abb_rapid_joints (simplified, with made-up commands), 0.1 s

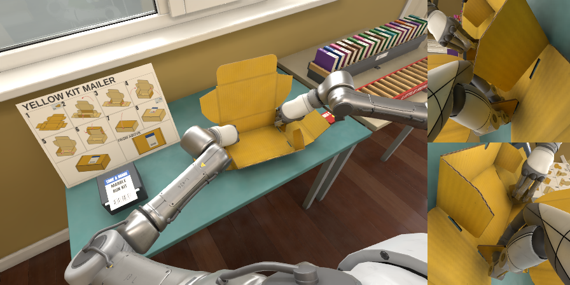R joints 33 43 -47 110 52 -51 -40, 636 -124 42, 48 -2 -88, 3 100 0, 0, tips 18 44 122, 20 57 123, 7 48 68, -12 47 60. L joints 32 44 -55 108 38 -35 -41, 653 111 33, 68 -3 -73, 4 100 0, 0, tips 17 -41 134, 25 -53 135, 9 -55 135, -11 -55 132. Torso joints 648. Base. Camera 120 288 649, 64 -17 -75, -33 -94 -7
T_ROB_R: MoveAbsJ [33.1,42.5,-47.0,109.8,51.6,-51.4,-39.6], v10, fine, tool0;
T_ROB_R: g_MoveTo 0.0;
T_ROB_R: Set_thumb [18.5,43.5,122.2];
T_ROB_R: Set_index [19.5,57.0,123.2];
T_ROB_R: Set_middle [7.0,48.4,67.7];
T_ROB_R: Set_ring [-11.5,47.1,60.1];
T_ROB_L: MoveAbsJ [32.2,43.7,-54.6,107.8,37.9,-35.2,-40.7], v10, fine, tool0;
T_ROB_L: g_MoveTo 0.0;
T_ROB_L: Set_thumb [17.0,-41.1,134.1];
T_ROB_L: Set_index [24.6,-53.3,135.5];
T_ROB_L: Set_middle [9.1,-54.6,134.7];
T_ROB_L: Set_ring [-11.2,-55.5,131.6];
Set_torso [648.1];
Set_base [0.0,0.0,0.0];

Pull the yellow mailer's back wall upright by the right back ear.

T_ROB_R: MoveAbsJ [33.2,42.4,-47.1,109.5,51.7,-51.5,-39.7], v20, fine, tool0;
T_ROB_R: Set_thumb [18.5,42.6,122.2];
T_ROB_R: Set_index [19.5,58.0,123.2];
T_ROB_R: Set_middle [6.9,48.2,67.5];
T_ROB_R: Set_ring [-11.6,47.1,60.1];
T_ROB_L: MoveAbsJ [32.2,43.6,-54.6,107.3,38.0,-35.1,-40.8], v30, fine, tool0;
T_ROB_L: g_MoveTo 0.1;
T_ROB_L: Set_thumb [22.0,-82.1,111.1];
T_ROB_L: Set_index [18.5,-29.0,122.5];
T_ROB_L: Set_middle [5.6,-43.4,127.8];
T_ROB_L: Set_ring [-10.9,-49.2,128.7];
Set_base [0.0,0.1,0.0];
